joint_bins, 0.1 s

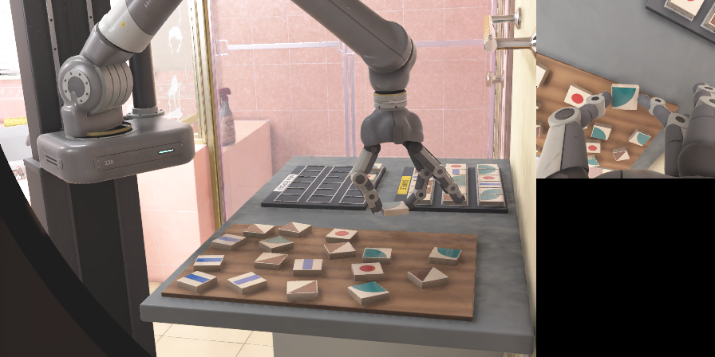R joints -31 40 8 91 -21 57 -32, 544 371 71, 1 2 -100, 52 85 3, 43, tips 0 -35 176, 30 113 166, 0 31 178, -30 112 167. Torso joints 713. Base. Camera 1471 -528 472, -80 53 -26, 57 82 -6

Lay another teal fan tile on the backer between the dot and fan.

121 125 128 133 129 125 140 47 128 128 128 128 128 128 128 128 128 128 128 128 128 128 128 128
